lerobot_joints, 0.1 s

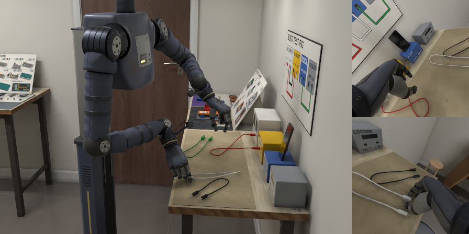R joints -3 13 -64 103 -38 -97 130, 320 -50 15, 31 17 -93, 48 -88 0, 9, tips 15 30 124, 16 63 126, 6 44 74, -10 40 66, -22 40 60. L joints 19 62 -61 133 7 -60 63, 388 189 144, 9 -2 -100, -96 25 -9, 14, tips 15 -26 124, 15 -67 125, 6 -43 74, -10 -40 66, -22 -39 60. Torso joints 836. Base. Camera 686 -1323 685, -30 90 -30, 95 32 1
{"right_j1.pos": -2.7, "right_j2.pos": 12.6, "right_j3.pos": -64.0, "right_j4.pos": 103.2, "right_j5.pos": -38.2, "right_j6.pos": -97.3, "right_j7.pos": 129.9, "right_grip.pos": 9, "right_thumb_x.pos": 15.1, "right_thumb_y.pos": 29.8, "right_thumb_z.pos": 124.5, "right_index_x.pos": 15.5, "right_index_y.pos": 63.5, "right_index_z.pos": 125.5, "right_middle_x.pos": 6.4, "right_middle_y.pos": 43.7, "right_middle_z.pos": 74.2, "right_ring_x.pos": -9.8, "right_ring_y.pos": 40.2, "right_ring_z.pos": 66.1, "right_little_x.pos": -21.6, "right_little_y.pos": 39.6, "right_little_z.pos": 59.6, "left_j1.pos": 19.4, "left_j2.pos": 62.0, "left_j3.pos": -61.3, "left_j4.pos": 133.4, "left_j5.pos": 6.9, "left_j6.pos": -59.8, "left_j7.pos": 63.5, "left_grip.pos": 15, "left_thumb_x.pos": 14.9, "left_thumb_y.pos": -26.0, "left_thumb_z.pos": 124.4, "left_index_x.pos": 15.4, "left_index_y.pos": -67.3, "left_index_z.pos": 125.3, "left_middle_x.pos": 6.4, "left_middle_y.pos": -43.5, "left_middle_z.pos": 74.3, "left_ring_x.pos": -9.9, "left_ring_y.pos": -40.3, "left_ring_z.pos": 65.9, "left_little_x.pos": -21.6, "left_little_y.pos": -39.0, "left_little_z.pos": 60.0, "t1.pos": 836.4, "forward.pos": 0.0, "left.pos": 0.0, "turn_left.pos": 0.0}

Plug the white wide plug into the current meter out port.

{"right_j1.pos": -2.7, "right_j2.pos": 12.6, "right_j3.pos": -64.0, "right_j4.pos": 103.2, "right_j5.pos": -38.2, "right_j6.pos": -97.3, "right_j7.pos": 129.8, "right_grip.pos": 2, "right_thumb_x.pos": 15.1, "right_thumb_y.pos": 35.3, "right_thumb_z.pos": 124.5, "right_index_x.pos": 15.5, "right_index_y.pos": 59.0, "right_index_z.pos": 125.5, "right_middle_x.pos": 5.6, "right_middle_y.pos": 43.5, "right_middle_z.pos": 74.2, "right_ring_x.pos": -9.8, "right_ring_y.pos": 40.2, "right_ring_z.pos": 66.2, "right_little_x.pos": -21.4, "right_little_y.pos": 39.6, "right_little_z.pos": 59.7, "left_j1.pos": 19.4, "left_j2.pos": 62.0, "left_j3.pos": -61.3, "left_j4.pos": 133.4, "left_j5.pos": 6.9, "left_j6.pos": -59.8, "left_j7.pos": 63.5, "left_grip.pos": 15, "left_thumb_x.pos": 15.6, "left_thumb_y.pos": -25.9, "left_thumb_z.pos": 124.4, "left_index_x.pos": 15.3, "left_index_y.pos": -67.6, "left_index_z.pos": 125.3, "left_middle_x.pos": 6.3, "left_middle_y.pos": -43.2, "left_middle_z.pos": 74.8, "left_ring_x.pos": -9.9, "left_ring_y.pos": -40.5, "left_ring_z.pos": 66.6, "left_little_x.pos": -21.4, "left_little_y.pos": -39.0, "left_little_z.pos": 60.1, "t1.pos": 836.4, "forward.pos": 0.0, "left.pos": 0.0, "turn_left.pos": 0.0}
